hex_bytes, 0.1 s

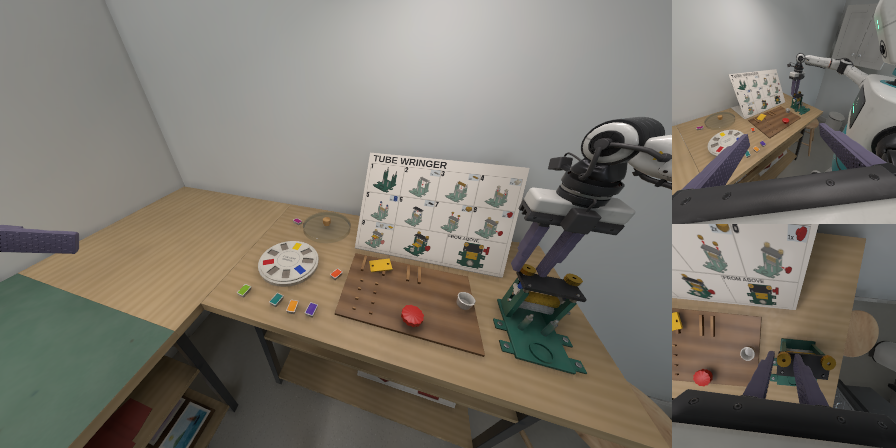R 412 351 333, 0 100 0, 94 0 -34, 35. L -277 147 134, 86 38 35, 45 -25 -85, 128. Base. Camera 488, 0 58 81, 100 0 0

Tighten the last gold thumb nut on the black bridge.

8008008007FF802582BA0800800800800800800000800800800
